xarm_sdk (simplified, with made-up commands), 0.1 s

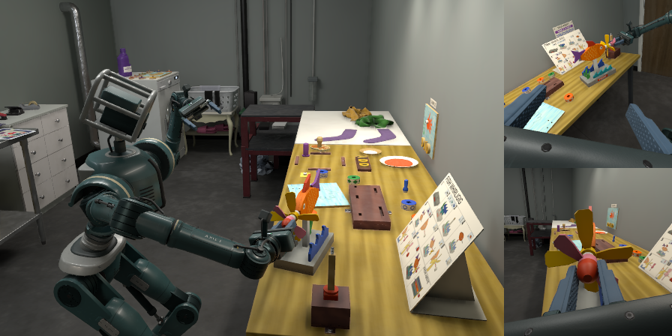R 592 -263 176, 31 95 0, 91 -30 28, 27. L 253 327 341, 69 -67 -27, -71 -55 -44, 110. Base. Camera 642 -1354 709, -12 94 -32, 99 12 -3
right.set_servo_cartesian([592.0, -262.6, 176.1, 89.9, -73.9, 162.1])
right.set_gripper_position(205)
left.set_servo_cartesian([252.8, 326.9, 340.7, -122.2, -59.0, -106.2])
left.set_gripper_position(850)
base.move(0.0, 0.0, 0.0)

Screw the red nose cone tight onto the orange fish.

right.set_servo_cartesian([592.9, -263.1, 176.1, 269.5, -80.3, -17.5])
right.set_gripper_position(175)
base.move(0.1, 0.2, 0.0)
